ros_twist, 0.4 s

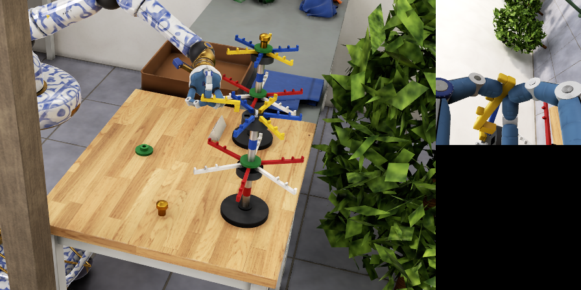R 731 -204 359, 35 -93 -7, -5 5 -100, 6, tips 0 -16 132, 6 6 131, -6 6 130. Base. Camera 1071 -1540 1132, -19 82 -55, 96 27 7

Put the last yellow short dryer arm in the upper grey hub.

twist: {linear: {x: 0.003, y: -0.001, z: -0.002}, angular: {x: 0.00, y: -0.01, z: -0.01}}
gripper: {position: 0.000}
thumb: {thumb_x: 0.000, thumb_y: 0.000, thumb_z: 0.000}
index: {index_x: 0.000, index_y: 0.000, index_z: 0.000}
middle: {middle_x: 0.000, middle_y: 0.000, middle_z: 0.000}
cmd_vel: {linear: {x: 0.000, y: 0.000}, angular: {z: 0.000}}
